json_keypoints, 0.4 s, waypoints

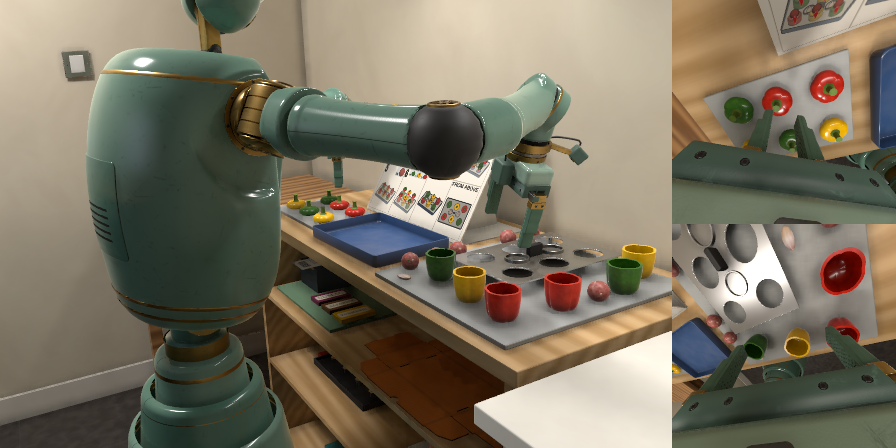R 419 -417 943, -1 26 -97, -36 -90 -24, 110. L 560 293 890, -1 1 -100, -62 -78 0, 31. Base. Camera -380 -1092 1244, 53 80 -27, 82 -57 -6
{"right": {"points": [420.6, -448.0, 1058.6, 442.2, -358.3, 958.0, 395.4, -475.6, 927.3]}, "left": {"points": [561.0, 292.1, 1009.8, 544.2, 272.9, 889.8, 576.0, 312.8, 889.8]}, "base": [0.0, 0.0, 0.000]}

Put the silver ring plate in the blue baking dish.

{"right": {"points": [465.6, -379.2, 1085.3, 472.9, -308.5, 968.8, 453.9, -437.0, 962.2]}, "left": {"points": [560.9, 292.3, 1009.6, 544.1, 273.0, 889.6, 575.9, 313.0, 889.6]}, "base": [-0.1, 0.1, 0.000]}
